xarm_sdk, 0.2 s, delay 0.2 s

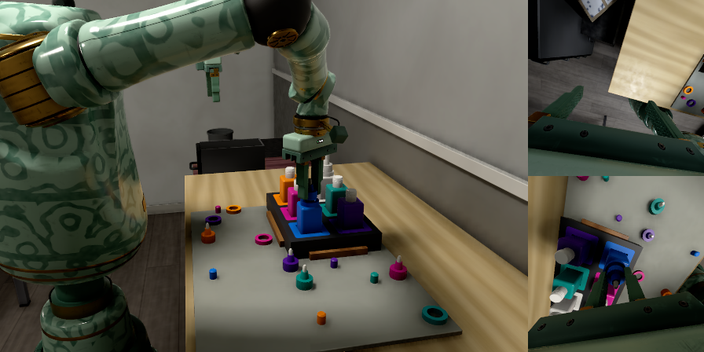R 478 -99 134, -1 0 -100, -87 -49 1, 29. L 366 458 254, 1 0 -100, 0 -100 0, 110. Base. Camera 196 -868 449, 22 92 -33, 97 -24 -2
right.set_servo_cartesian([478.2, -99.0, 134.2, 179.6, 0.0, -60.8])
right.set_gripper_position(224)
left.set_servo_cartesian([366.2, 458.1, 253.6, 179.9, -0.4, 0.0])
left.set_gripper_position(850)
base.move(0.0, 0.0, 0.0)

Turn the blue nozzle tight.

right.set_servo_cartesian([478.6, -98.9, 132.8, 179.6, 0.0, -63.3])
right.set_gripper_position(106)
left.set_servo_cartesian([366.5, 458.1, 253.7, 179.9, -0.4, 0.0])
